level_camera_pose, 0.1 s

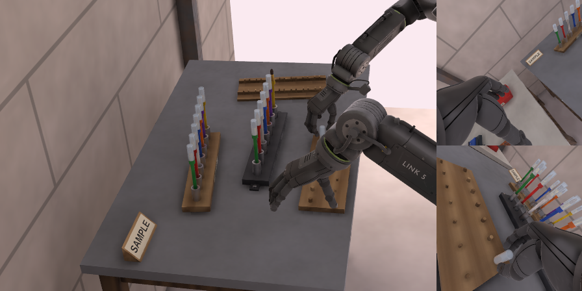R 184 1083 1643, 0 100 0, -93 0 -36, 25, tips 12 21 104, 20 58 105, 6 58 105, -9 34 55, -18 33 50. L 80 812 1006, 0 100 0, 97 0 -22, 81, tips 13 10 103, 18 -89 104, 3 -90 105, -11 -90 102, -24 -88 86. Base. Camera 1929, -5 56 83, 100 9 0
R546771661500600500407500464025t500500500i500500500m500500500r500500500l500500500 L520703502500600500597500478081t500500500i500500500m500500500r500500500l500500500 B500500500

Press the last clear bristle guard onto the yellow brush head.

hold
